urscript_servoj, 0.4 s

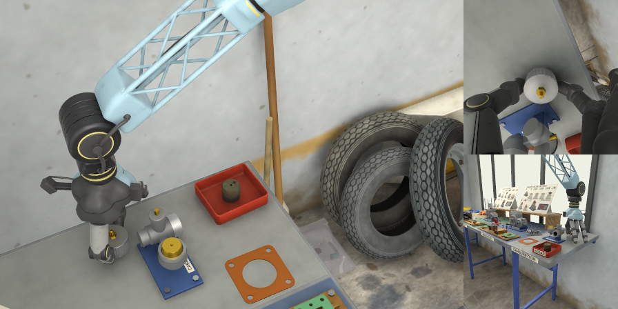R joints 35 95 48 51 115 -55 -61, 871 -231 30, 0 0 -100, -32 -95 0, 47, tips 0 -36 175, 30 113 166, 0 34 177, -30 112 167. Torso joints 794. Camera 803 567 1045, -13 -68 -72, -98 19 -1
servoj([0.6103, 1.6619, 0.8299, 0.8897, 2.0136, -0.9537, -1.0711])
rq_move(177)
set_thumb([0.000, -0.036, 0.175])
set_index([0.030, 0.113, 0.166])
set_middle([0.000, 0.034, 0.177])
set_ring([-0.030, 0.112, 0.167])
set_torso([0.794])

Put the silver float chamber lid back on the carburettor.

servoj([0.6575, 1.5327, 0.8417, 1.0688, 2.0071, -0.9697, -1.0004])
rq_move(202)
set_thumb([0.000, -0.014, 0.169])
set_index([0.030, 0.099, 0.175])
set_middle([0.000, 0.000, 0.166])
set_ring([-0.030, 0.099, 0.175])
